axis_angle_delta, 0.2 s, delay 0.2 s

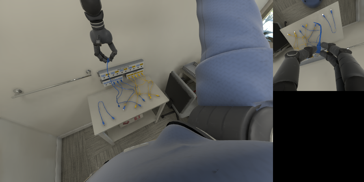R 682 -116 595, 9 -4 -100, 44 90 1, 9, tips 0 -16 176, 15 16 178, -15 15 178. Base. Head -27 51. Camera 124 -40 921, 56 -28 -78, -45 -89 0

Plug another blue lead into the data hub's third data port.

position: -2.9 -1.3 0.2; rotation: -0.10 0.90 -0.42 1.0; gripper: 0.0; thumb: 0.0 1.4 -0.6; index: 0.0 -1.3 -0.5; middle: 0.0 -1.2 -0.5
